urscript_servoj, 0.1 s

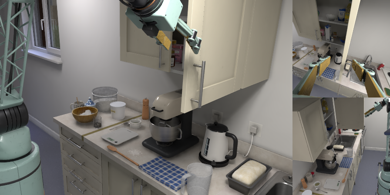R joints 84 20 82 57 88 77, 390 -669 757, 82 18 -54, 20 -98 -1, 96. Torso joints 278. Base. Camera -318 -1223 873, 67 67 -32, 71 -70 3
servoj([1.4604, 0.3463, 1.4330, 0.9966, 1.5421, 1.3521])
rq_move(116)
set_torso([0.278])
set_base([0.000, 0.000, 0.0000])

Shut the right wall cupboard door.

servoj([1.4197, 0.3339, 1.4534, 1.0116, 1.4996, 1.3595])
set_base([0.000, 0.000, -0.0002])
